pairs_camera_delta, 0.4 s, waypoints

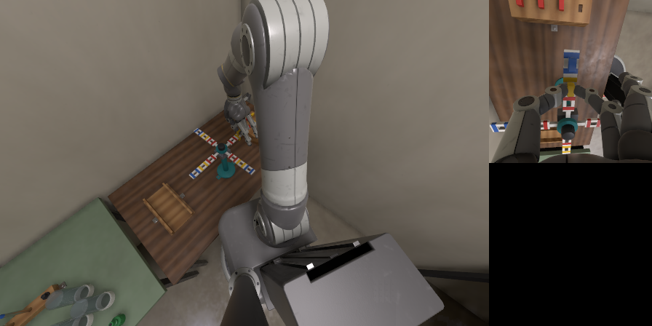R -29 -164 815, 6 55 83, 76 52 -40, 7, tips 0 -16 175, 30 95 176, 0 15 177, -30 94 176. Base. Camera 869, 0 -50 -86

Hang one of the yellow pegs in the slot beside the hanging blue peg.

position x=+0 y=+4 z=+6 rotation rx=+0.3 ry=-0.1 rz=+0.1 grip=-7 thumb thumb_x=+0 thumb_y=+21 thumb_z=-10 index index_x=+0 index_y=+0 index_z=+0 middle middle_x=+0 middle_y=-31 middle_z=-16 ring ring_x=+0 ring_y=+0 ring_z=+0 | base forward=+0 left=+0 turn_left=+0.0
